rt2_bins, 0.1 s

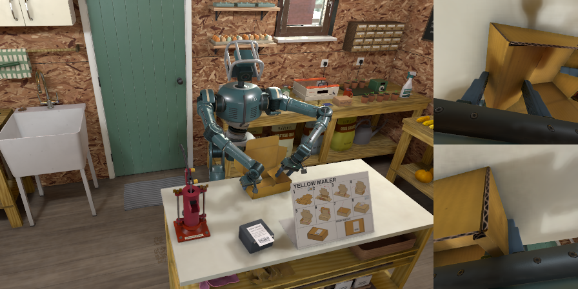R 442 -39 18, -44 -9 -89, 20 -98 0, 9. L 412 178 59, -16 -42 -89, 18 -90 40, 59. Base. Camera 1770 -471 1090, -85 16 -50, 17 98 3

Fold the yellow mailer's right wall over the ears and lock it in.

0 128 128 128 128 128 128 255 127 129 121 144 134 128 130 128 128 128
